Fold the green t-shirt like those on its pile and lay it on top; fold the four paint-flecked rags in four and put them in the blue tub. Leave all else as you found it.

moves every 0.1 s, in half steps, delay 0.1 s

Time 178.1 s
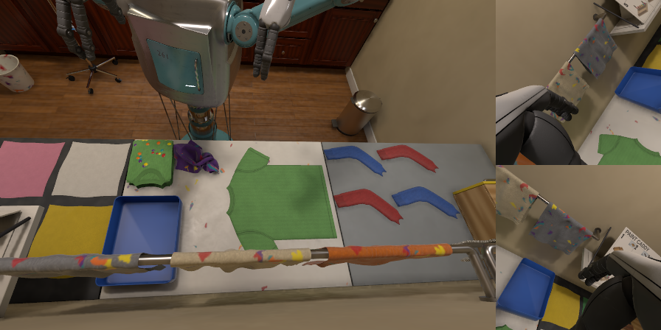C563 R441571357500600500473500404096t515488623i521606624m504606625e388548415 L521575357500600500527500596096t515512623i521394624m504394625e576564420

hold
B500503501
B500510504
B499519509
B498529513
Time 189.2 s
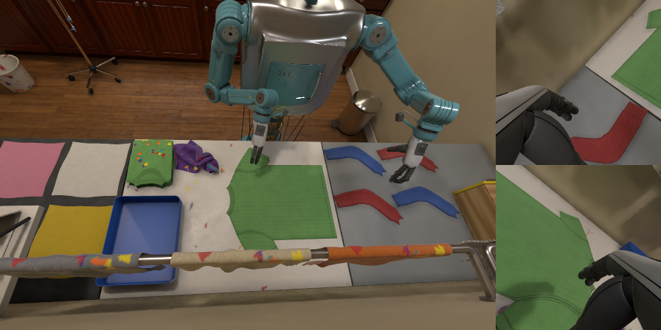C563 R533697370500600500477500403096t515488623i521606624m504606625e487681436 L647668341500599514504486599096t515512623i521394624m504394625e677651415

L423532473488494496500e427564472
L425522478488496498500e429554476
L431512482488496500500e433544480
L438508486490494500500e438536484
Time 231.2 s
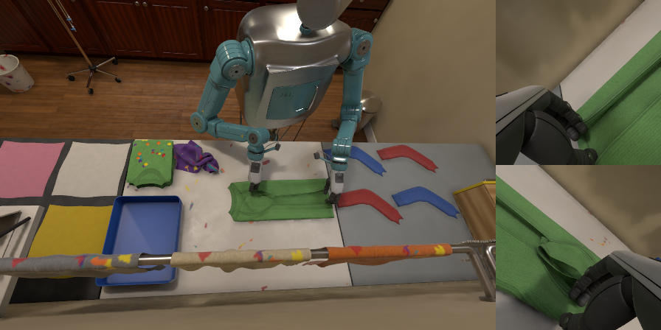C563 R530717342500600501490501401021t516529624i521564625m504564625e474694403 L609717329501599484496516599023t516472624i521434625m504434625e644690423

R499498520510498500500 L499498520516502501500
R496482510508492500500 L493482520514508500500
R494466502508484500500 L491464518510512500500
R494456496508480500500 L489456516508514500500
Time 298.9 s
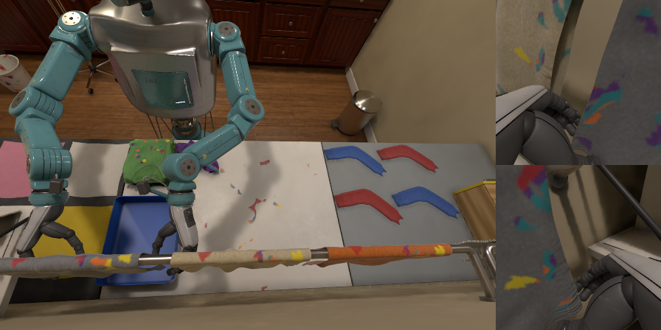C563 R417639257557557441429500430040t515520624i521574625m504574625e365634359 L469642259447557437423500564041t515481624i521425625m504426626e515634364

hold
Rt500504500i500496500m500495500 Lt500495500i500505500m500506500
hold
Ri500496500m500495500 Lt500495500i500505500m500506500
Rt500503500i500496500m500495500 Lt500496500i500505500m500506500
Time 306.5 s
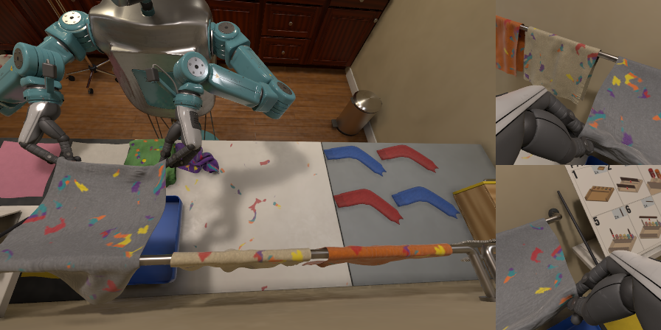C563 R415616311565559452437507423000t516550621i523556627m505536619e343629365 L467616313439559447431493572000t516460625i521449626m504457624e538625373

R499486544510496496500 L499484544510506504500
R499488538510496496500 L499486540508504504500
R499492530508496498500e490484504 L499492530508502502500
R497496516e488484506 L499496516
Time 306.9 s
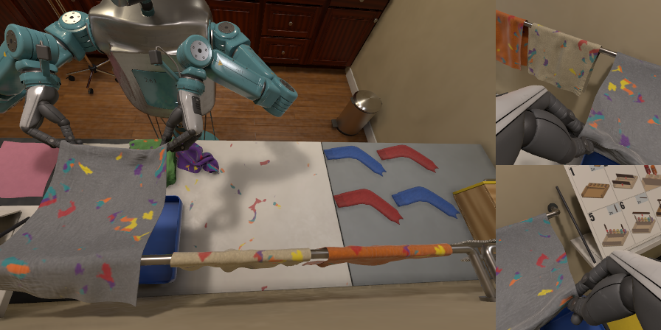C563 R415614319567561458439513422000t516550621i523556627m505536619e341626366 L467613321436561453433487573000t516460625i521449626m504457624e539623374

hold
hold
hold
hold
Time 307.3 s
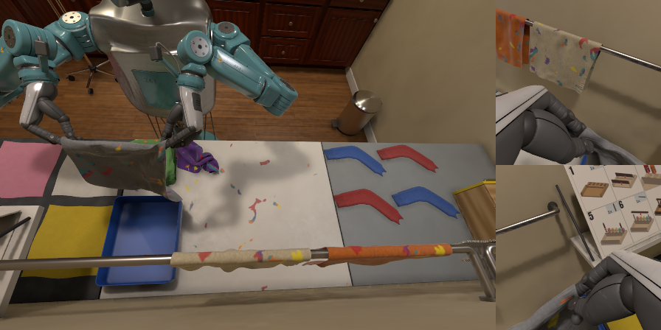C563 R415613320567561458439514422000t516550621i523556627m505536619e340624366 L467613322436561453433486573000t516460625i521449626m504457624e539623374

L500500500
B496500500
B484500500
B469500500
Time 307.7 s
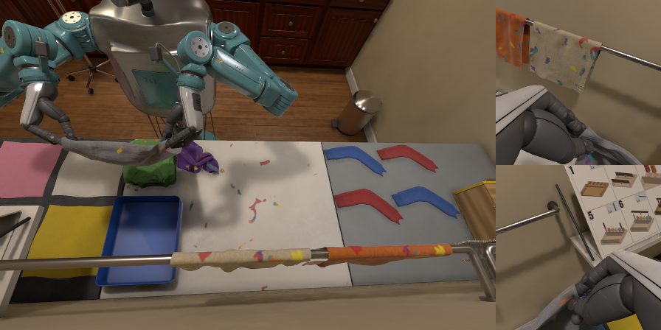C563 R415614320567561459439514422000t516550621i523556627m505536619e340625367 L467613322436561453433486573000t516460625i521449626m504457624e539623374

B458500500
B455500500
B461500500
B475500500
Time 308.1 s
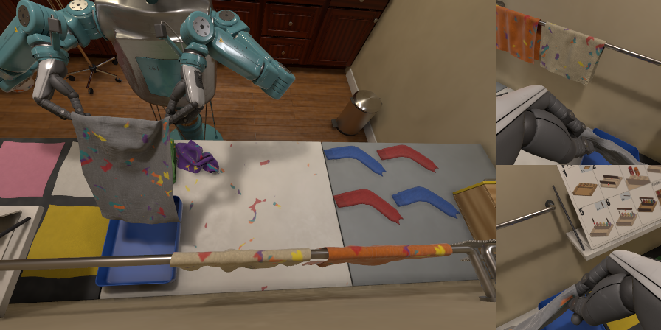C563 R414613339567561458439513422000t516550621i523556627m505536619e340624383 L466613341436561453433486573000t516460625i521449626m504457624e538623390

hold
hold
hold
hold
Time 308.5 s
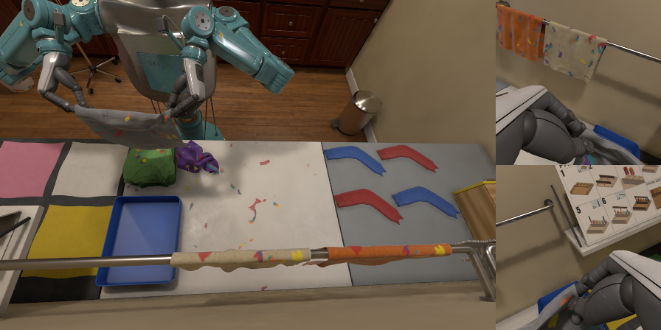C563 R414614342567561458439514422000t516550621i523556627m505536619e339625389 L466614344436561453433486573000t516460625i521449626m504457624e538623397

hold
hold
hold
hold
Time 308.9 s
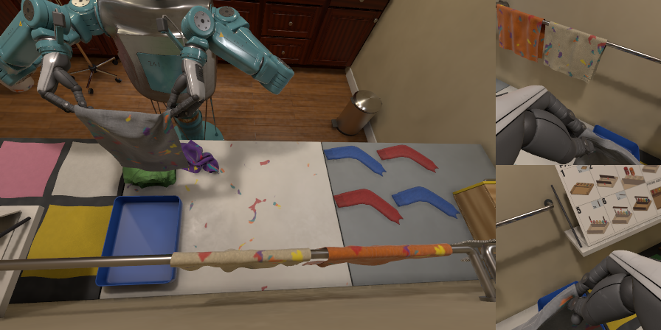C563 R414613342567561458439514422000t516550621i523556627m505536619e340625389 L466613344436561453433486573000t516460625i521449626m504457624e538623397

hold
hold
hold
B501502500
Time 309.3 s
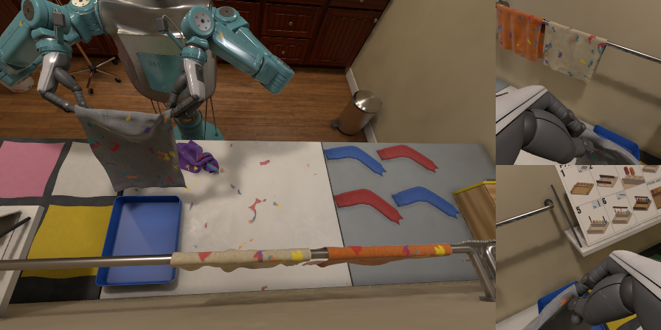C563 R414613343567561458439514422000t516550621i523556627m505536619e340625389 L466613345436561453433486573000t516460625i521449626m504457624e538623397

B502508500
B504517500
B506527500
B508537500
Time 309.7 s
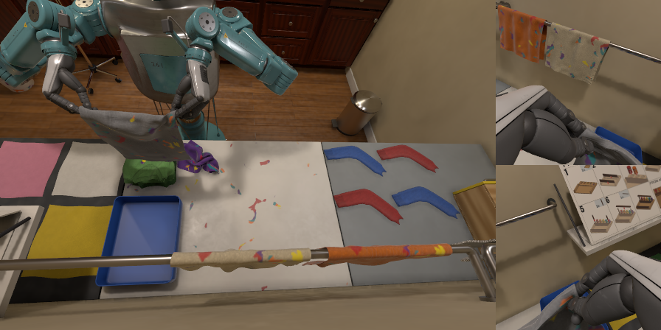C563 R421613341567561458439514422000t516550621i523556627m505536619e346625388 L472613343436561453433486573000t516460625i521449626m504457624e545623395

B510545500
B512551499
B513556499
B514561499
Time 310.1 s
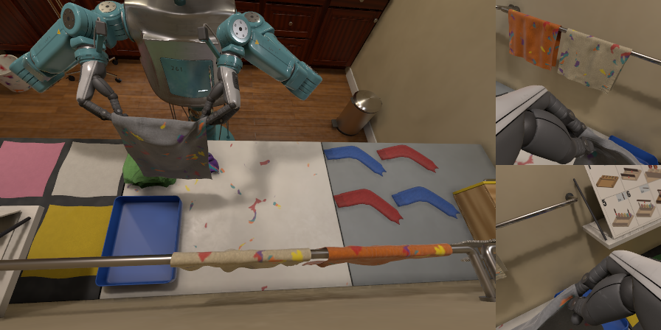C563 R443613337567561458439514422000t516550621i523556627m505536619e368625384 L494613339436561453433486573000t516460625i521449626m504457624e567623391

B515564500
B515566500
B515566500
B514564499
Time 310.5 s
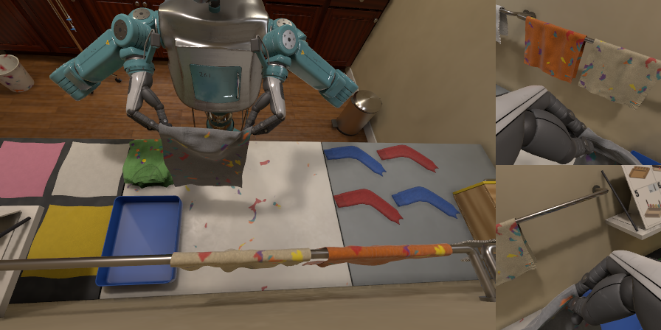C563 R472613331567561458439514422000t516550621i523556627m505536619e397625378 L524613333436561453433486573000t516460625i521449626m504457624e596623385

B514561499
B513557500
B512551500
B510544500
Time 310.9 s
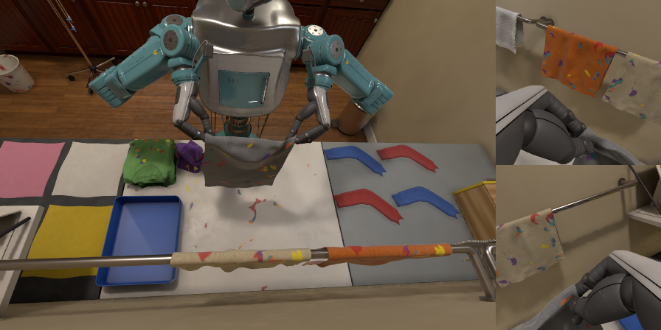C563 R498613326567561458439514422000t516550621i523556627m505536619e423625373 L550613328436561453434486573000t516460625i521449626m504457624e621623380

B508537499
B506529499
B504519500
B502509500
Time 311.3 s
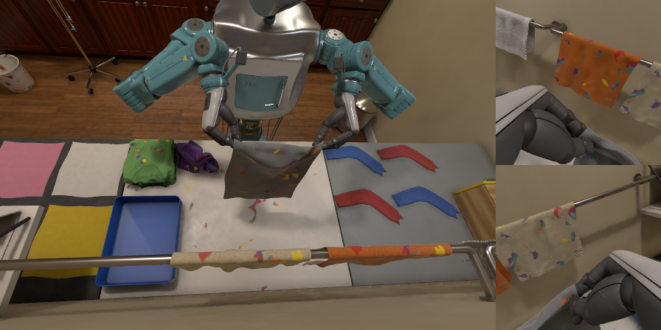C563 R511613324567561458439514422000t516550621i523556627m505536619e436624371 L563613325436561454434486574000t516460625i521449626m504457624e635623377

hold
hold
hold
hold
